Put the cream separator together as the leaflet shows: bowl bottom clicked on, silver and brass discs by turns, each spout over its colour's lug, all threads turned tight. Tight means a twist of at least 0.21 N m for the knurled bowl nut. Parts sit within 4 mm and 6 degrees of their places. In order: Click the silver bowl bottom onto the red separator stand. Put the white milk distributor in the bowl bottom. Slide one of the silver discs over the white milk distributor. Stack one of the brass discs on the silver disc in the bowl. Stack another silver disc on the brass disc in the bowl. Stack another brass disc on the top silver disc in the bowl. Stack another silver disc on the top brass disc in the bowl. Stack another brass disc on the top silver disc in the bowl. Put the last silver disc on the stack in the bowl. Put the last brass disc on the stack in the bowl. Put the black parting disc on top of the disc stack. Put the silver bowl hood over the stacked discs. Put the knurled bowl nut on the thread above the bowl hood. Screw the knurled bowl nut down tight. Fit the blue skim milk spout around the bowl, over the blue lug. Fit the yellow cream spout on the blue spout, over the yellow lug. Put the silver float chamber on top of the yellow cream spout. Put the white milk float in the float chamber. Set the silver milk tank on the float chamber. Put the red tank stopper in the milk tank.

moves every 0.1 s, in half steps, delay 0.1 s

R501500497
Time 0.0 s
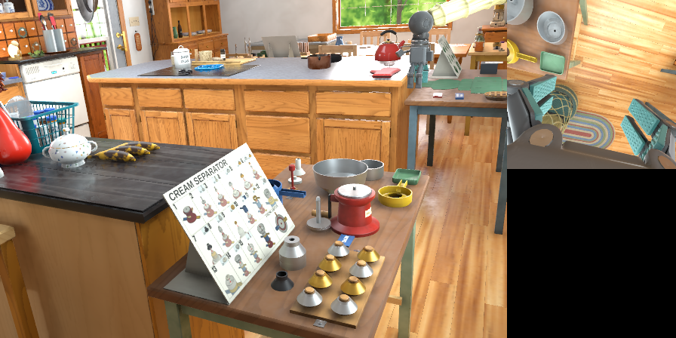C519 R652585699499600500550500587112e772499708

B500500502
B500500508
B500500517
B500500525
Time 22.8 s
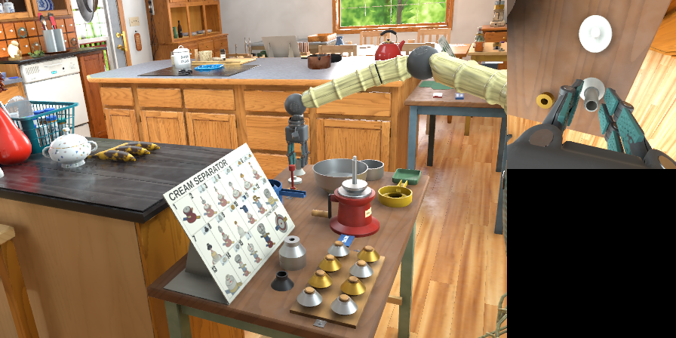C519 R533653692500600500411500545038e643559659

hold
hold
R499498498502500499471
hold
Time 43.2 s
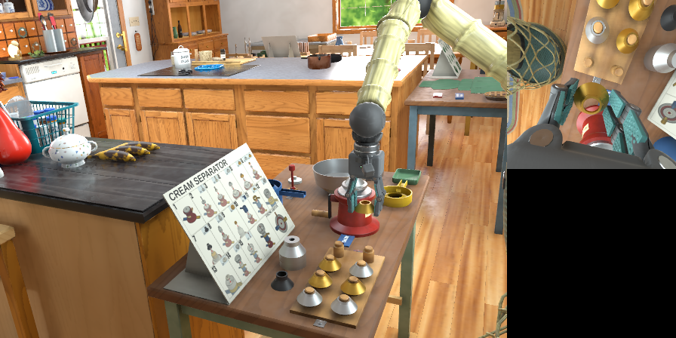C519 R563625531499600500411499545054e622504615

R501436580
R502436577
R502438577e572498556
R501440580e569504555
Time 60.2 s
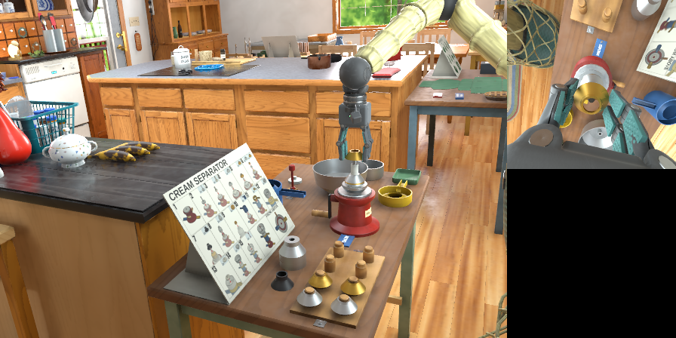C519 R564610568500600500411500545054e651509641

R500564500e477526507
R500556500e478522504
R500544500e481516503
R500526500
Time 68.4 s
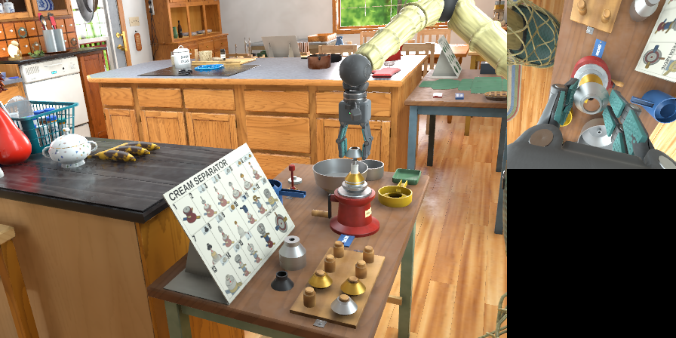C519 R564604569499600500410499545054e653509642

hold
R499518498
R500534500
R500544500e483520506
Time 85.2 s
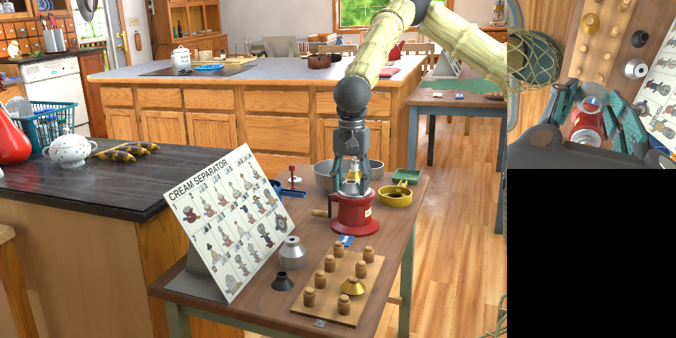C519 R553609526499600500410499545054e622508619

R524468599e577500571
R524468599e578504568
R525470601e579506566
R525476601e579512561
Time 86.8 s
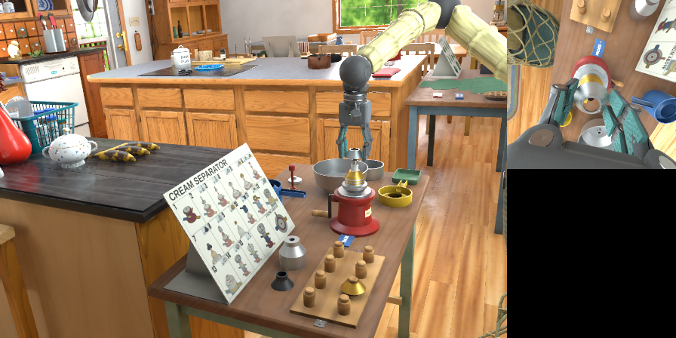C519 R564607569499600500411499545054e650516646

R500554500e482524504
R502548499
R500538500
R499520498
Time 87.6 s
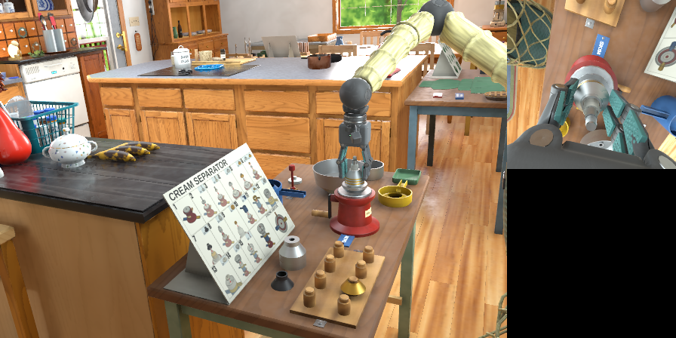C519 R564620569499600500410499545054e646520646

hold
hold
hold
R499494498
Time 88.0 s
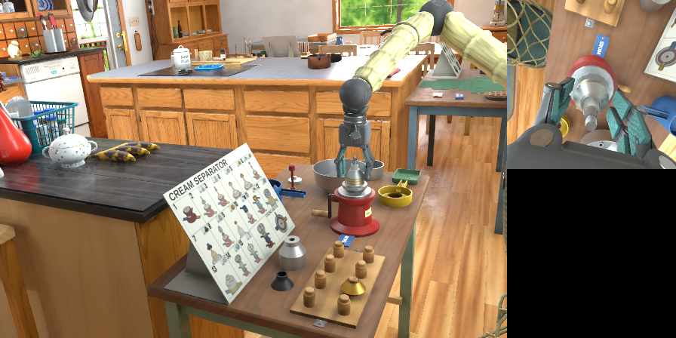C519 R564620569499600500410499545066e646520646

R497472490
R495454476e497480486
R489464441e467480469
R482492409e435480449
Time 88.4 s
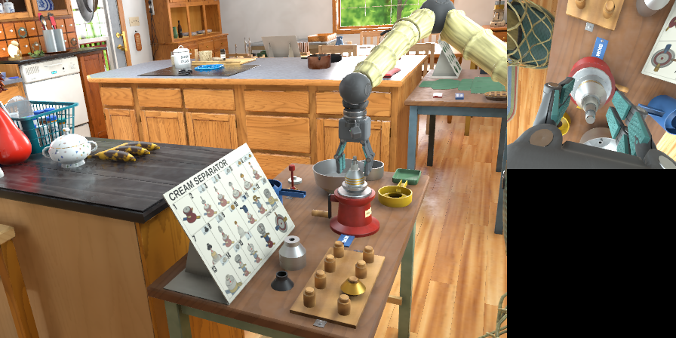C519 R563614565499600500411499545066e644517643

R477514393e417484436
R478524393e414492433
R479530394e415496431
R478532397e417500427
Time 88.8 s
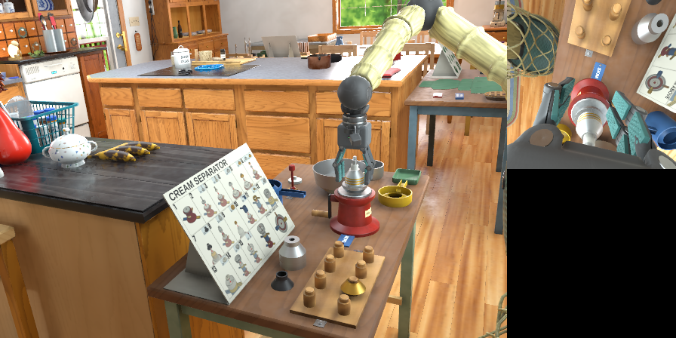C519 R559617543499600501410499545066e626514628

R478534397e421506425
R477534395e424510422
R477534395e426512418
R480534396e430514416
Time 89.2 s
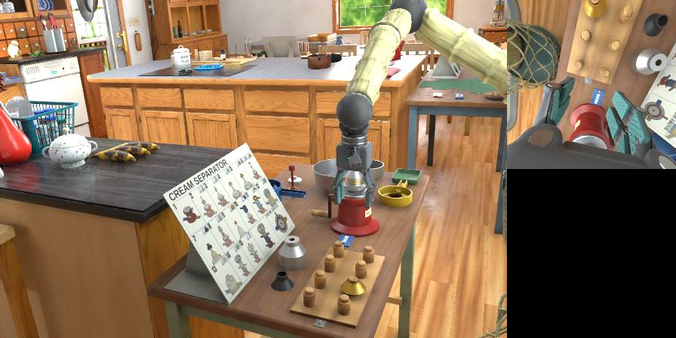C519 R554624520500600501410499545066e609515611

R478534397e433518417
R478536397e437520413
R478540397e441522411
R480544401e443528412
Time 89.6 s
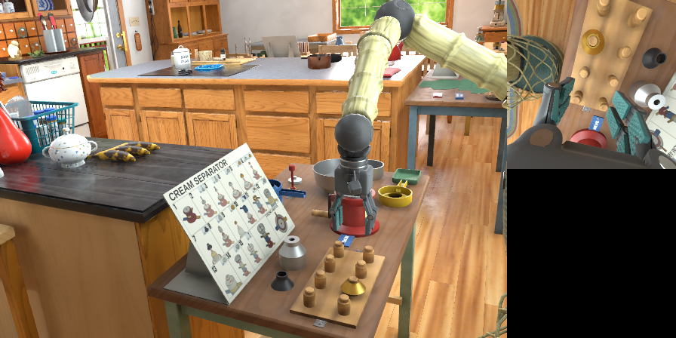C519 R549632498500600500410500544066e595519592

R481550411e450534420
R484556427e457536430
R490554453e470532452
R496544478e481524476
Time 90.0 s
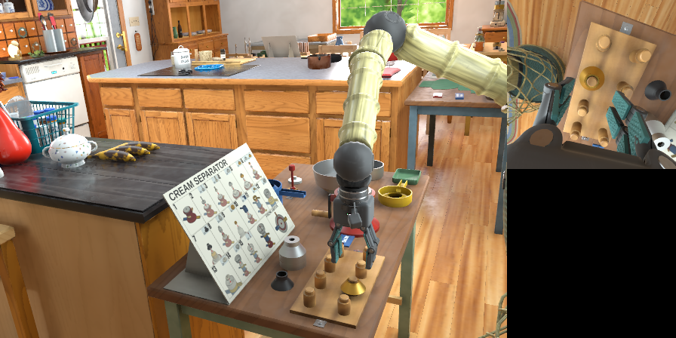C519 R546642481500600500410500544066e585527577

R497526495e491514491
Re498504501
hold
hold
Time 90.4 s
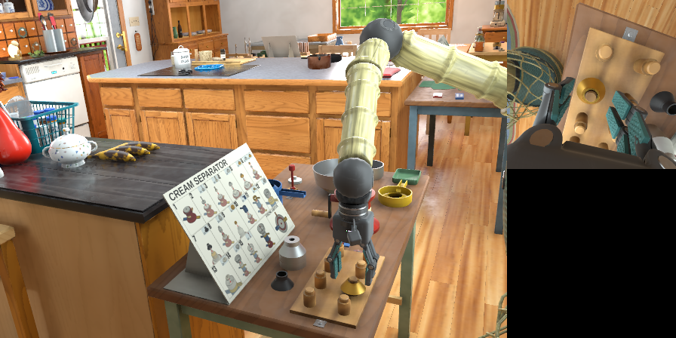C519 R545647479499600500410500545066e584529576

R500520500
R500538500
R502540499e488522493
R502532499e489522496
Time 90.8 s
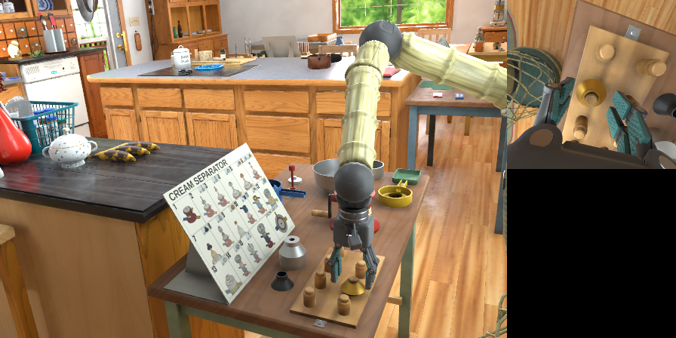C519 R545652479499600500410499544066e582531574

R500518500e496508495
Re499502498
R500498500
R502500499500500500485
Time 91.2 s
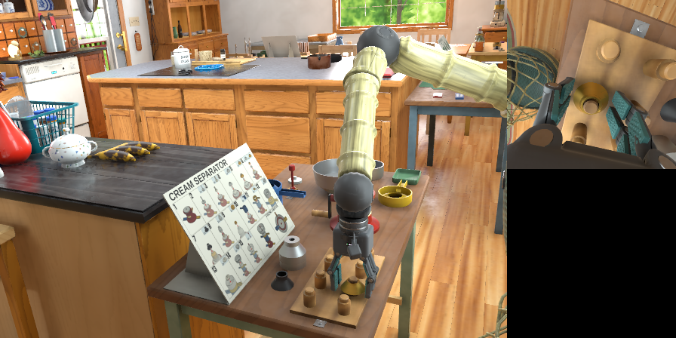C519 R545655479499600500410499544066e582533574

R500500500
hold
hold
hold
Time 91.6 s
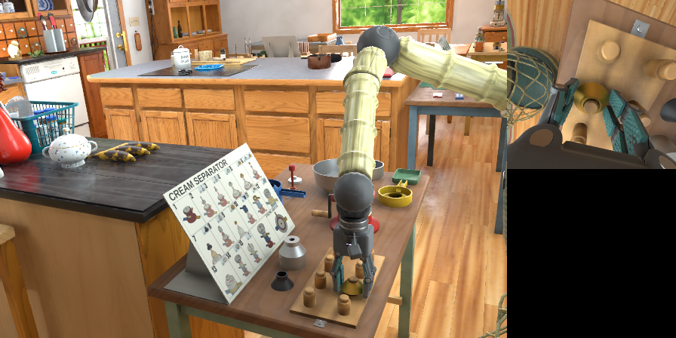C519 R545655479499600500410500544054e582533574

R500500500500500500496
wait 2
R502468499
R501434502e519466515
R504408513e530452530
R508404530e537452544
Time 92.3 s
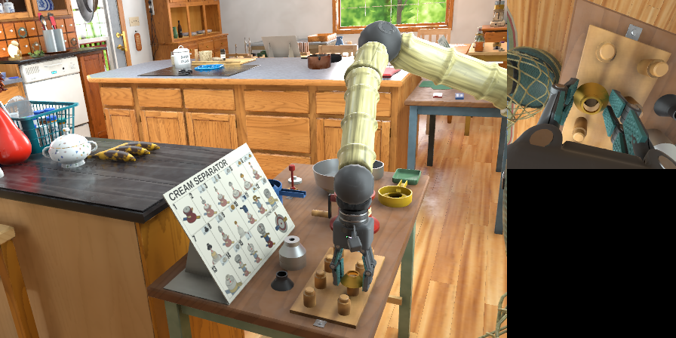C519 R545646479499600500410499544054e586526577

R510408551e545452560
R514418569e551458573
R517430585e556464582
R519440593e560470586
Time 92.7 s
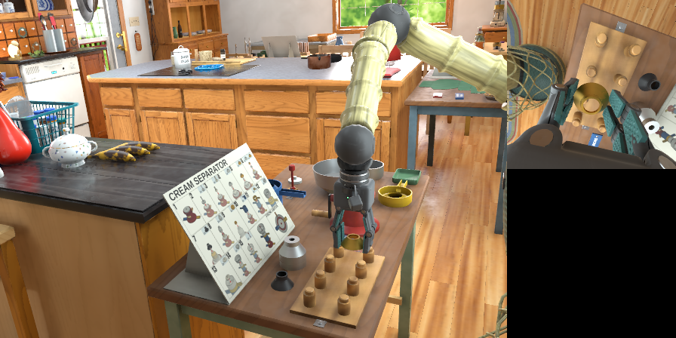C519 R548627491499600500410499544054e597517592

R521452597e561478588
R521458601e565482586
R522460603e568486585
R522460603e573490585
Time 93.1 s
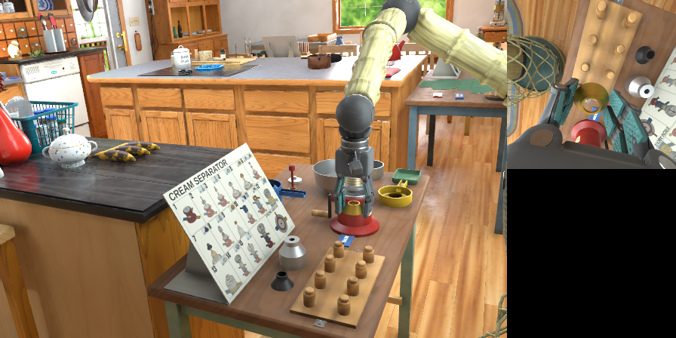C519 R552617513499600499410499544054e611512611

R522458603e576492581
R522458603e578494577
R522460603e580496572
R522462603e583500569
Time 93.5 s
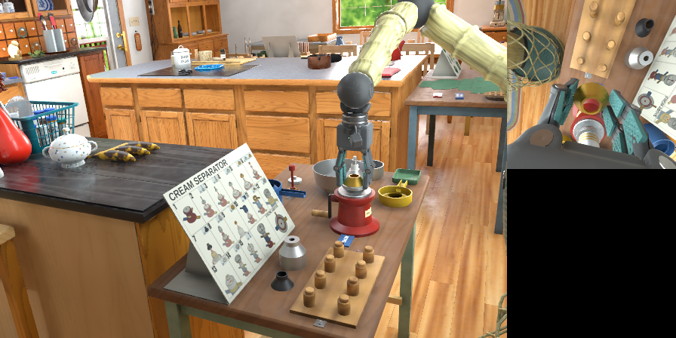C519 R557608535499600499410499544054e628511628

R520462604e584504566
R520468604e582510562
R521478601e577514558
R520494590e567518550
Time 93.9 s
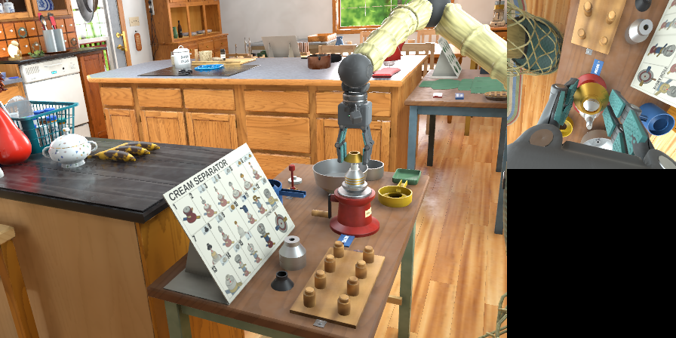C519 R561600557499600499410499545054e646513642

R513514563
R506530535
R502524513
hold
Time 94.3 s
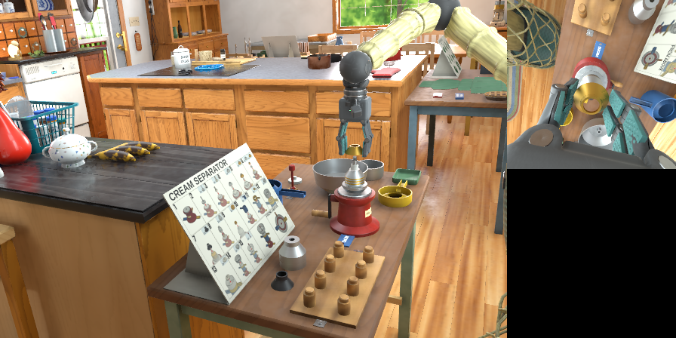C519 R564604569499600500410499545054e651517647

hold
hold
R500518500
R500536500
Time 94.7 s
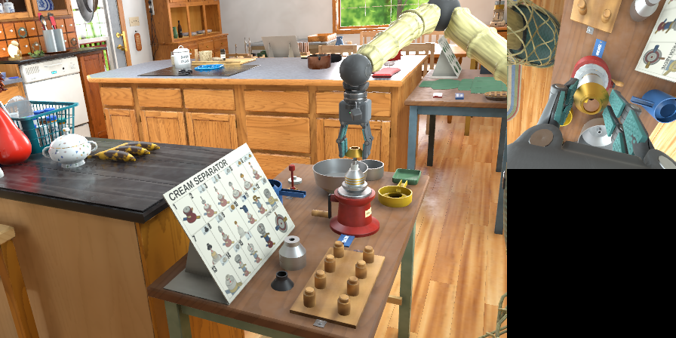C519 R564604569499600500410499545054e651517647

R500548500e486522507
R499552498e484526508
R501550497
R500540500
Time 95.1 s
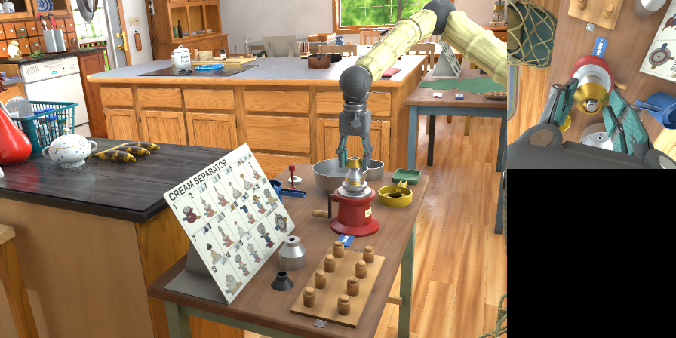C519 R564615569499600500410499545054e648521647

R500522500
hold
hold
hold
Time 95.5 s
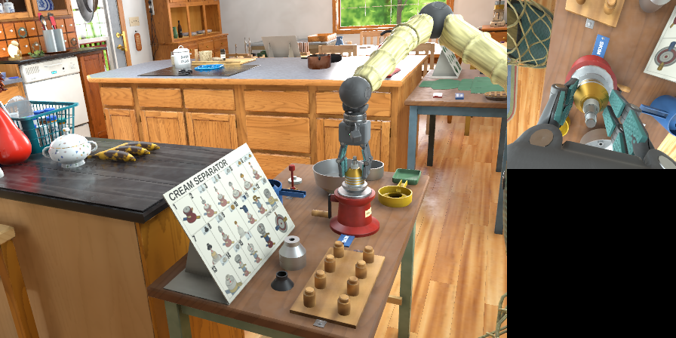C519 R564619569499600500410499545054e647522648

hold
R500500500500500500511
hold
hold
hold
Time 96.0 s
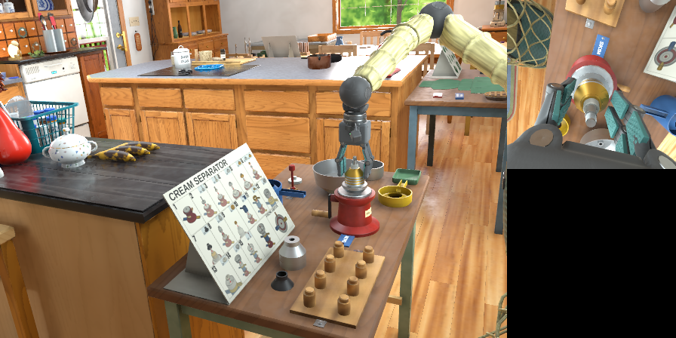C519 R564619569499600500410499545066e647522648

R499486494
R496460487
R486456462e483478479
R473476431e447484461
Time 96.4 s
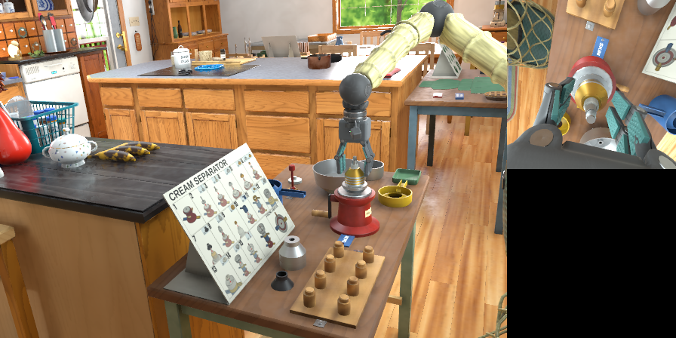C519 R563614567499600500411499545066e646519645

R463504411500500500478e422488445
R461520403e414494438
R462528405e413500436
R461532408e414506433
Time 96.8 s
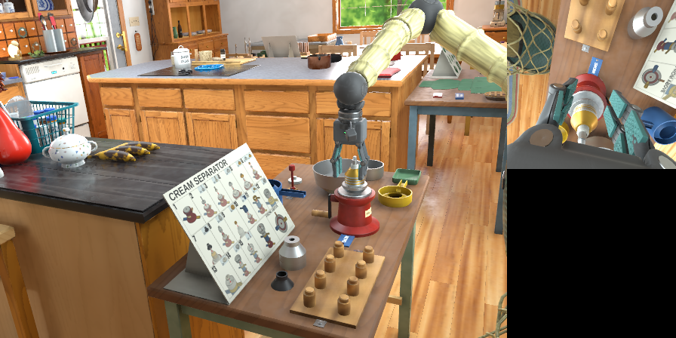C519 R556615548499600500410499545043e628517632

R453534409e417510431
R450536411e418518429
R443536416e421522430
R439536421e424526428
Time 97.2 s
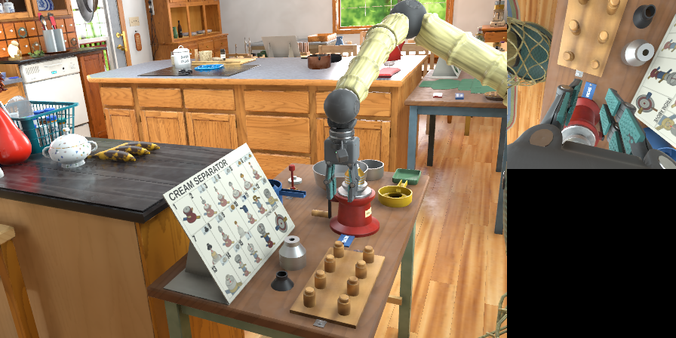C519 R546622529500600500410499545044e610520617

R432536426e429530428
R426536432e434536430
R422536436e437540431
R419536440e440546432
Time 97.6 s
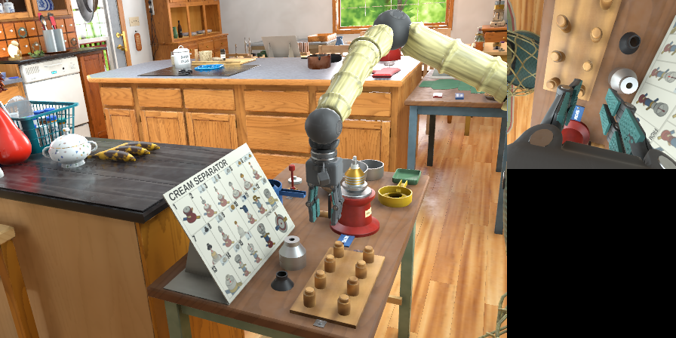C519 R531630513500600500410500545044e595528601

R416538443e444546432
R415542446e448550430
R422548451e454552434
R435556458e460554442
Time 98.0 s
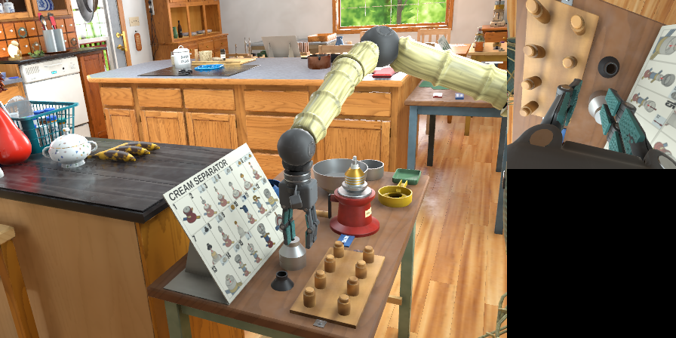C519 R513638501500600500410500545044e583539586

R453556472e470546457
R473550486e481534476
R489534496e491520491
Re497508499
